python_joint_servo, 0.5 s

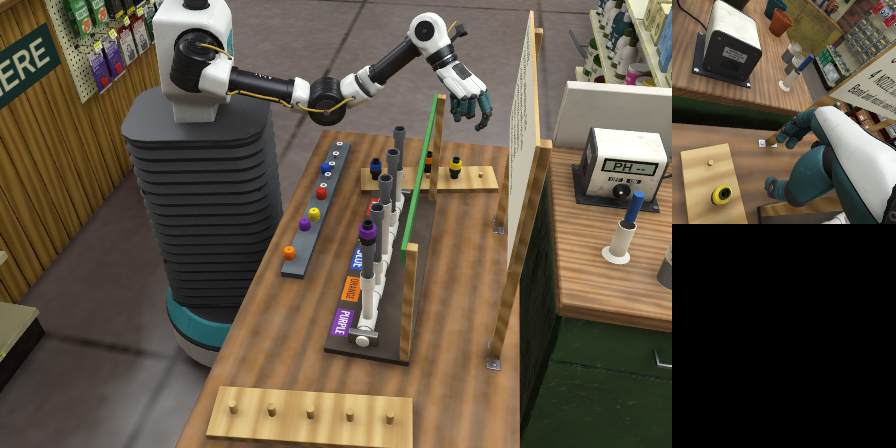R joints 73 0 64 -29 -96 33, 685 -315 202, 8 -7 -99, 70 -71 10, 46, tips 15 16 124, 24 77 125, 6 77 125, -10 40 66, -22 39 60. Torso joints 267. Base. Camera 405 -1481 906, -2 76 -65, 100 0 -3
arm.servo_j([1.269, 0.001, 1.111, -0.507, -1.677, 0.575])
arm.gripper.move(0.046)
arm.move_thumb(0.015, 0.016, 0.124)
arm.move_index(0.024, 0.077, 0.125)
arm.move_middle(0.006, 0.077, 0.125)
arm.move_ring(-0.010, 0.040, 0.066)
arm.move_little(-0.022, 0.039, 0.060)
torso.move(0.267)
base.move(0.000, 0.000, 0.000)

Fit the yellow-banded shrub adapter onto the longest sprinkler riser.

arm.servo_j([1.035, -0.071, 1.231, -0.553, -1.578, 0.627])
arm.move_ring(-0.010, 0.041, 0.065)
arm.move_little(-0.021, 0.040, 0.059)
